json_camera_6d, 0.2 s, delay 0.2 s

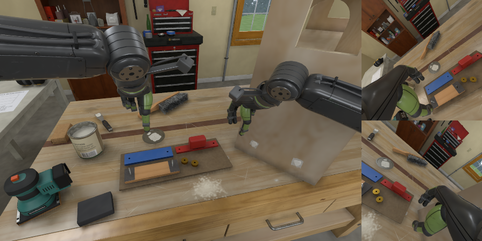R 183 17 559, -1 81 59, -22 -58 79, 44, tips 15 17 124, 23 77 125, 6 77 125, -9 40 66, -21 38 59. L -95 -5 470, 0 81 58, 22 57 -79, 62, tips 15 -8 124, 24 -86 125, 6 -85 125, -10 -40 66, -21 -39 60. Base. Head -12 36. Camera 557, 0 -81 -59
{"right": {"position": [0.183, 0.017, 0.559], "rotation": [-0.974, 0.125, -0.187, -0.224, -0.577, 0.785], "gripper": 0.044, "thumb": [0.015, 0.017, 0.124], "index": [0.023, 0.077, 0.125], "middle": [0.006, 0.077, 0.125], "ring": [-0.009, 0.040, 0.066], "little": [-0.021, 0.038, 0.059]}, "left": {"position": [-0.095, -0.005, 0.470], "rotation": [0.975, -0.128, 0.184, 0.224, 0.567, -0.792], "gripper": 0.062, "thumb": [0.015, -0.008, 0.124], "index": [0.024, -0.086, 0.125], "middle": [0.006, -0.085, 0.125], "ring": [-0.010, -0.040, 0.066], "little": [-0.021, -0.039, 0.060]}, "base": [0.000, 0.000, 0.000], "head": [-0.209, 0.630]}

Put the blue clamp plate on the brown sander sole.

{"right": {"position": [0.182, 0.017, 0.559], "rotation": [-0.974, 0.125, -0.187, -0.224, -0.577, 0.785], "gripper": 0.046, "thumb": [0.015, 0.016, 0.124], "index": [0.023, 0.078, 0.125], "middle": [0.006, 0.077, 0.125], "ring": [-0.009, 0.041, 0.066], "little": [-0.021, 0.038, 0.060]}, "left": {"position": [-0.115, 0.038, 0.558], "rotation": [0.973, -0.134, 0.191, 0.233, 0.572, -0.786], "gripper": 0.062, "thumb": [0.015, -0.008, 0.124], "index": [0.024, -0.085, 0.125], "middle": [0.006, -0.085, 0.125], "ring": [-0.010, -0.041, 0.066], "little": [-0.021, -0.039, 0.060]}, "base": [0.000, 0.000, 0.000], "head": [-0.209, 0.629]}
